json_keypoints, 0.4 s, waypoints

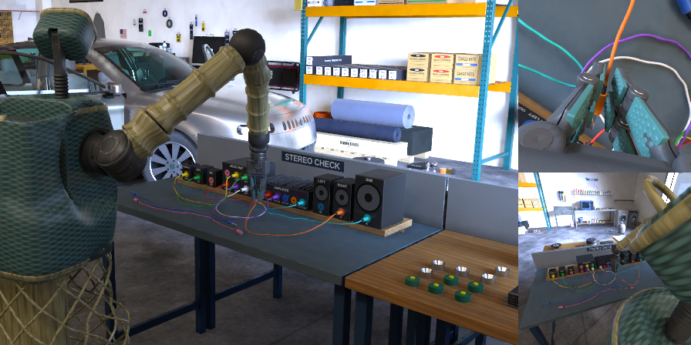R 703 -321 87, -1 0 -100, -27 96 0, 12. Camera -1291 -1556 711, 83 51 -22, 53 -85 1
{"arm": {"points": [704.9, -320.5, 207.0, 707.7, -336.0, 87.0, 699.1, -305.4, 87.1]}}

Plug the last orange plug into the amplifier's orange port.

{"arm": {"points": [734.3, -395.6, 199.6, 732.5, -406.2, 79.7, 734.3, -385.8, 79.6]}}
